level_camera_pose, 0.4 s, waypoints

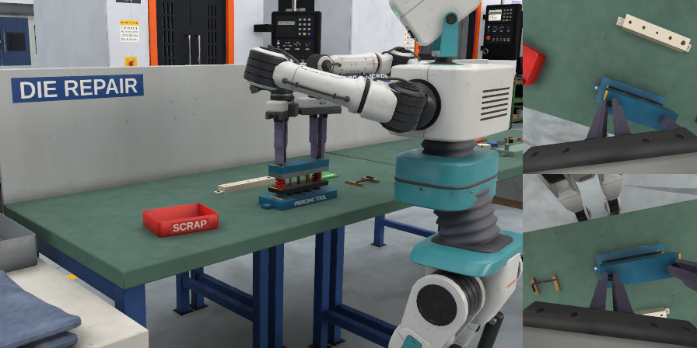R 169 314 1766, 0 100 0, -92 0 -39, 12. L 56 313 1667, 0 100 0, 36 0 93, 12. Base. Camera 448, 0 21 98, 100 -1 0
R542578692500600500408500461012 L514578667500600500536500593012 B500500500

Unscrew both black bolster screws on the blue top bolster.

R542579691500600500475500403007 L514578667500600500447500585008
